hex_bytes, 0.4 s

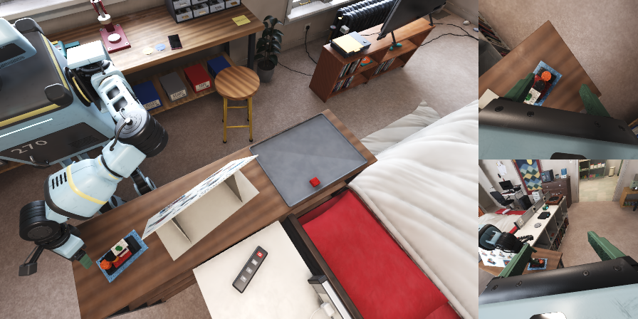R -767 407 29, 75 34 -57, -60 -2 -80, 110. L -486 727 66, -11 95 -30, -93 1 37, 88. Base. Camera 896, 1 87 48, 100 -1 0

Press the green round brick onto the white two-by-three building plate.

8008008008008008000008578AC7828458BD725323800800800
